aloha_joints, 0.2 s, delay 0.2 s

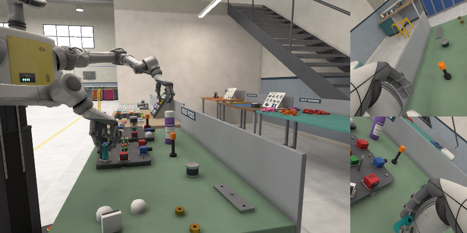R joints 45 58 -67 127 39 -55 41, 544 -130 133, -1 0 -100, 72 70 -1, 11, tips 16 34 134, 26 60 135, 7 61 135, -11 47 60. L joints 50 92 -62 124 67 -42 36, 586 391 258, 0 0 -100, -94 35 1, 45, tips 14 -20 134, 26 -81 136, 7 -82 136, -11 -43 71. Torso joints 764. Base. Camera 982 -786 349, -27 95 -15, 96 27 -1
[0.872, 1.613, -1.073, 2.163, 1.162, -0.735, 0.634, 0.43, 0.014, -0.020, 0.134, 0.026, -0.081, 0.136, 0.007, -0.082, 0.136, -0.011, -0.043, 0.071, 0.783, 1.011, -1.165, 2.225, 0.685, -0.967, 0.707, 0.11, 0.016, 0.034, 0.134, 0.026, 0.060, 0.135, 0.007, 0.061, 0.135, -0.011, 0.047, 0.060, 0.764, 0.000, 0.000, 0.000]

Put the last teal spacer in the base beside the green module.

[0.872, 1.614, -1.073, 2.163, 1.163, -0.734, 0.633, 0.43, 0.013, -0.020, 0.135, 0.026, -0.082, 0.136, 0.008, -0.082, 0.135, -0.011, -0.044, 0.070, 0.835, 0.765, -1.193, 2.247, 0.551, -1.221, 0.905, 0.00, 0.016, 0.050, 0.129, 0.024, 0.053, 0.132, 0.007, 0.054, 0.132, -0.011, 0.046, 0.060, 0.764, 0.000, 0.000, 0.000]
